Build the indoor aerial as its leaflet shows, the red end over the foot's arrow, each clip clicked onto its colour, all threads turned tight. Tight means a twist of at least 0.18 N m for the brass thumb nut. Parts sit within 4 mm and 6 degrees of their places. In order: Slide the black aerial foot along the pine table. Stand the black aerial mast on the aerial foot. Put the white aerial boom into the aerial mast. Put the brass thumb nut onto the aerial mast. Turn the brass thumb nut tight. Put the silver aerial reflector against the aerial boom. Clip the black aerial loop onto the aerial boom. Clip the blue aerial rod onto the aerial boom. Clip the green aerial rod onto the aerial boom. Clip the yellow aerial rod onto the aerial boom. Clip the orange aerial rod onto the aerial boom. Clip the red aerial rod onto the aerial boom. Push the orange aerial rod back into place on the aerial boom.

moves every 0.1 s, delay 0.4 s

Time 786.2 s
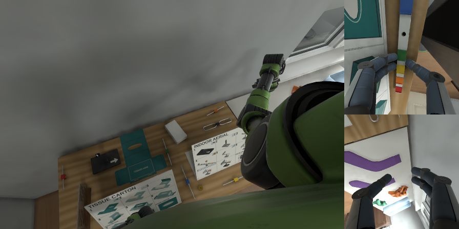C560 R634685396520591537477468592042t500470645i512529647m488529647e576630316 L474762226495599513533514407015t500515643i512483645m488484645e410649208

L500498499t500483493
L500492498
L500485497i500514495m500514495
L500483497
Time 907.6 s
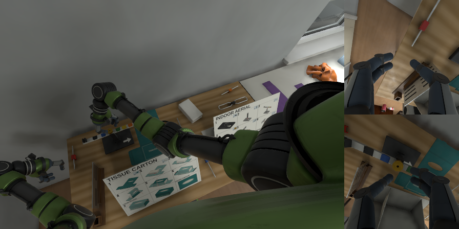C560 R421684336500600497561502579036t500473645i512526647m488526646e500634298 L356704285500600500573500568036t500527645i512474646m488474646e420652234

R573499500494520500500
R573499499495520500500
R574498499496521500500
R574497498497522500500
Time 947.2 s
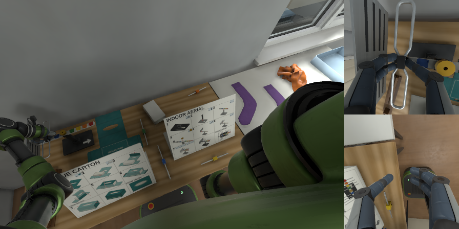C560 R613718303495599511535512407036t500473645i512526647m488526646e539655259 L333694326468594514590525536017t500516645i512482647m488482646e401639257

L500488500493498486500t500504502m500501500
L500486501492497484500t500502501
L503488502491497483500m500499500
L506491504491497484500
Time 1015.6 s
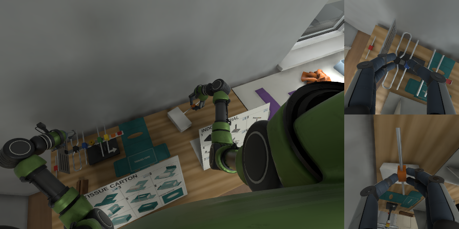C560 R534703382473596493565513425014t500485645i512517646m488516646e552652289 L377671314475591533576498564024t500521645i512480646m488479647e438655231

B496521501
B498509500
Rt500506498i500493497
hold
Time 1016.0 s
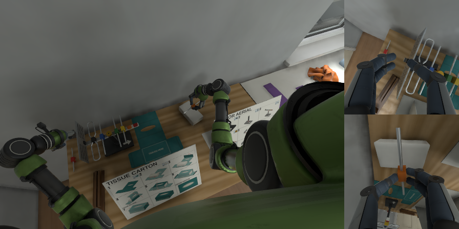C560 R534703382473596493565513425014t500485645i512517646m488516646e552652288 L377671314475591533576497564024t500521645i512480646m488479647e438655231

hold
hold
hold
hold
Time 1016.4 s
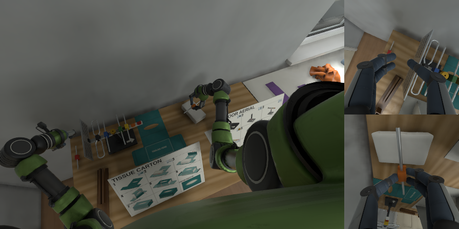C560 R534703382473596493565513425014t500485645i512517646m488516646e550652287 L377671315475591533576498564024t500521645i512480646m488479647e436655230

hold
hold
hold
R487495493500496500500
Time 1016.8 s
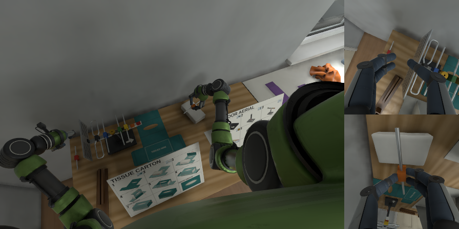C560 R534703381472596492565513425014t500485645i512516646m488516646e549652287 L377671314475591533576498564024t500521645i512480646m488479647e435655229

R471490487500492499500
R454484480500486499500
R445481477500483498500
R442480475499479498500
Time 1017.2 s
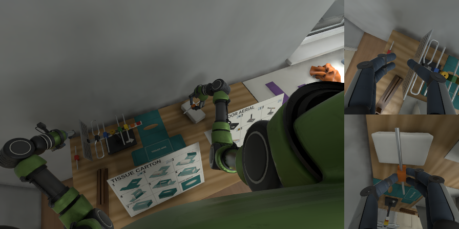C560 R533703381472596492565513425014t500485645i512516646m488516646e549652286 L377671314475591533576498564024t500521645i512480646m488479647e434655229

R442481475499478498500
R444481476499477499500
R446482477499477499500
R448482478499476499500
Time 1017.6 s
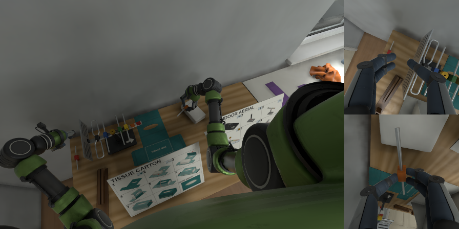C560 R519698376476596489576511436014t500485645i512516646m488516646e546652285 L377671314475591533576498564024t500521645i512480646m488479647e435655229

R449482478499476499500
R450483479499476499500
R450483479499477499500
R450483479499477498500
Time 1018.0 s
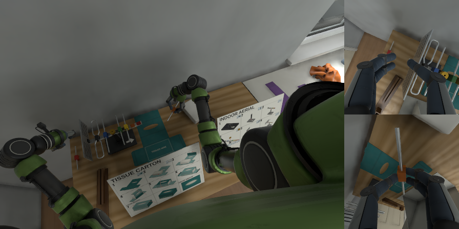C560 R500693368482597482590509457014t500485645i512516646m488516646e542652286 L377671314475591533576498564024t500521645i512480646m488479647e435655229

R450483478499477498500
R449483477499477498500
R447482477499477499500
R444482476499477499500
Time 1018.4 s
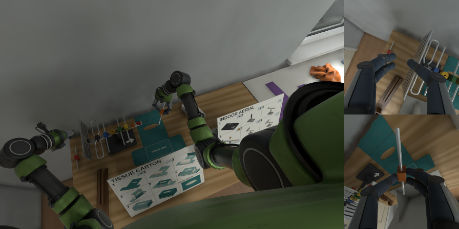C560 R486688362488597478598507480014t500485645i512516646m488516646e536650290 L377671314475591533576498564024t500521645i512480646m488479647e435655229

R442483475499477499500
R441491474499478498500
R444501475499480499500
R459515481499485499500
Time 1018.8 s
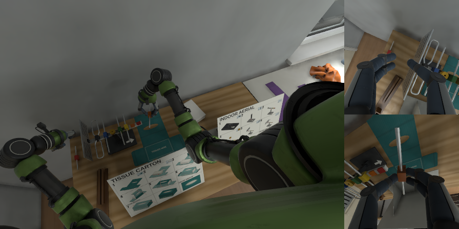C560 R467682354499597475599504510014t500485645i512516646m488516646e527647295 L377671314475591533576498564024t500521645i512480646m488479647e435655229

R476525488499491500500
R491523495500496500500
R498515498
hold
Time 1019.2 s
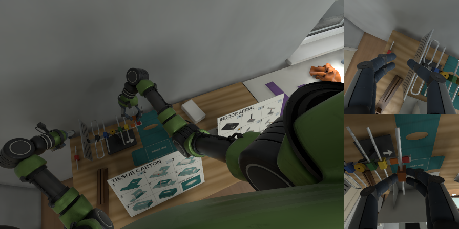C560 R448680347507596474594502534014t500485645i512516646m488516646e515641300 L377671314475591533576498564024t500521645i512480646m488479647e435655229

hold
hold
hold
hold
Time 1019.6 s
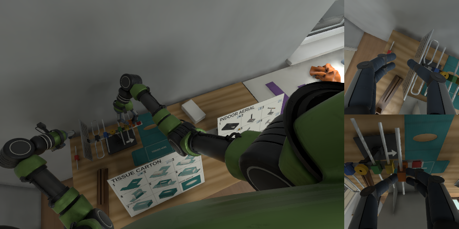C560 R443686345509596474592502539014t500485645i512516646m488515646e511639301 L377671314475591533576498564024t500521645i512480646m488479647e435655229

hold
R502499500
R503499500
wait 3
R502504500500499500500
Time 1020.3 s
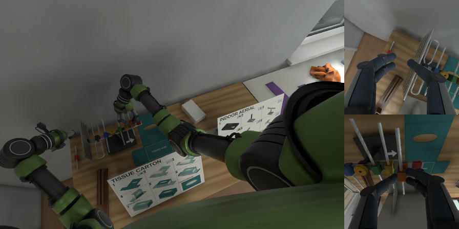C560 R443687345509596474592502539014t500485645i512516646m488515646e511639301 L377671314475591533576498564024t500521645i512480646m488479647e435655229

R503508500
R503512500
R502512500i500494498m500492497
R502509499
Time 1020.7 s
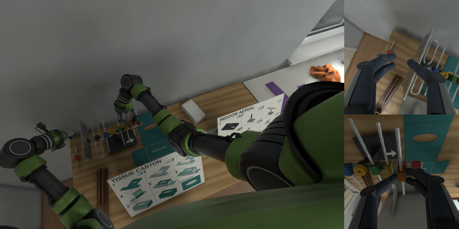C560 R444687345509596474592502539014t500485645i512516646m488515646e512639301 L377671314475591533576498564024t500521645i512480646m488479647e435655229

hold
R501502499
hold
hold
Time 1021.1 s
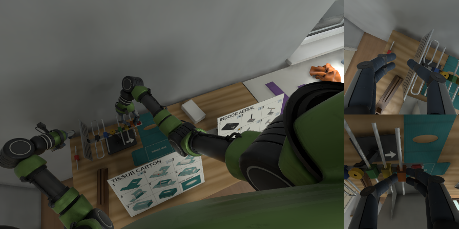C560 R444691345509596474592502540014t500485645i512516646m488515646e512639301 L377671314475591533576498564024t500521645i512480646m488479647e435655229

hold
hold
Rt500505499i500495499m500494498
Rt500502500i500498500m500498500
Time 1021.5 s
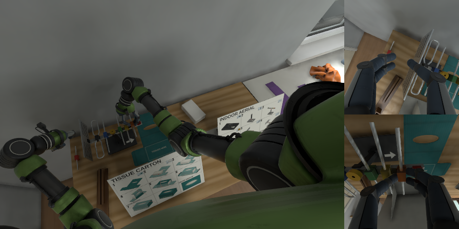C560 R444692345509596474592502540014t500485645i512516646m488515646e512639301 L377671314475591533576498564024t500521645i512480646m488479647e435655229

Rt500499500i500501500m500501500
R501499499t500498500i500502500m500502500
Rt500497499i500503499m500503499
Rm500502500
Ri500501500
Ri500499500
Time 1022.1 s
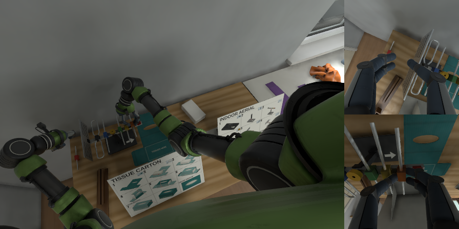C560 R444692345509596474592502540016t500484646i512517646m488516647e512639301 L377671314475591533576498564024t500521645i512480646m488479647e435655229

R501498499500500501500
R501494499505501506500
R502489498510502511500t500498501
R500487496514503515500
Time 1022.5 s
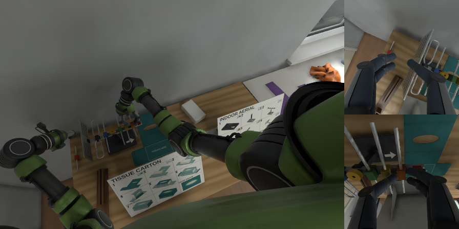C560 R444691345509596474592502540020t500482645i512519646m488519646e512639301 L377671314475591533576498564024t500521645i512480646m488479647e435655229

R497488494515503516500i500501501m500501500
R492494493512502513500t500499500
R489500493508501509500i500501501
R492505496t500499500i500501500
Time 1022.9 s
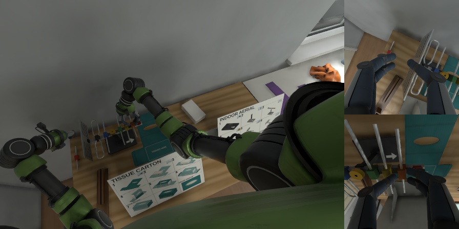C560 R444690345504598478592505539021t500481645i512518646m488519646e514641298 L377671314475591533576498564024t500521645i512480646m488479647e435655229

R498506499
R503506501
R506506501
R507507501
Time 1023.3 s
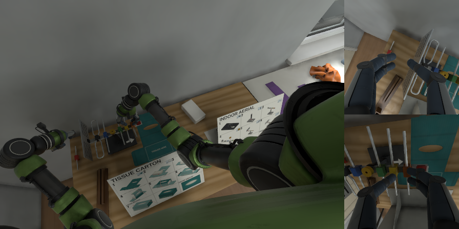C560 R441688344489599493592513538023t500480645i512519647m488520646e520647290 L377671314475591533576498564024t500521645i512480646m488479647e435655229

R507509501
R507512502
R508516502m500502501
R509518502500500500500i500504502
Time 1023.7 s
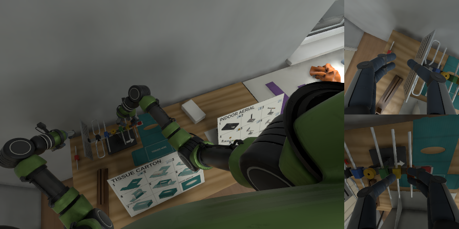C560 R441690344487599494591514538024t500479645i512520646m488520646e521647289 L377671314475591533576498564024t500521645i512480646m488479647e435655229

R509520502i500507504m500507504
R509519502i500509505m500510505
R509521502i500511505m500512505
Ri500514506m500515506
